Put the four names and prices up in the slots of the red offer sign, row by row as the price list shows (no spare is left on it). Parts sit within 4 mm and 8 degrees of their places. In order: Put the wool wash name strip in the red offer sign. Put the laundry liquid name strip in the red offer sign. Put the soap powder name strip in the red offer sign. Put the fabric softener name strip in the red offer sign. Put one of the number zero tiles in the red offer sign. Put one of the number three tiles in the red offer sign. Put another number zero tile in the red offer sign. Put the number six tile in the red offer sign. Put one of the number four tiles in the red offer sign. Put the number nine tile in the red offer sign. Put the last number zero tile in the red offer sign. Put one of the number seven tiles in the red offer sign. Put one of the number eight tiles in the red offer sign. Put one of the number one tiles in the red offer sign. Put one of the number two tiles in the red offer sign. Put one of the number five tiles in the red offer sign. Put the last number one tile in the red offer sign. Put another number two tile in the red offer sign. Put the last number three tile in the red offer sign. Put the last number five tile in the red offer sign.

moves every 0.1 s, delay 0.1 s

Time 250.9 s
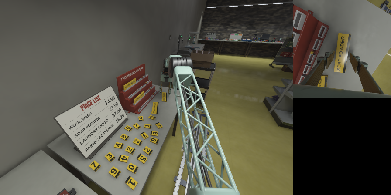C530 R552655530500600501599500485070e548545414 E477532

R500508500
R500504500
hold
hold
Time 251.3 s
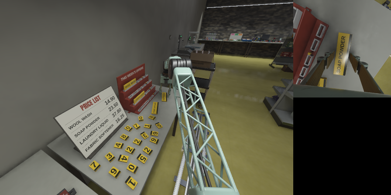C530 R551659530500600500599500486070e548547415 E477532

hold
R500500500500500500487
hold
hold
hold
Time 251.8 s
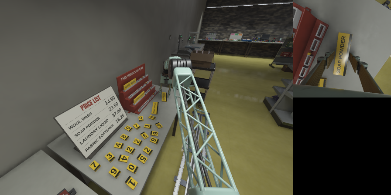C530 R551659530500600500599500486063e548547415 E477532

hold
hold
hold
hold
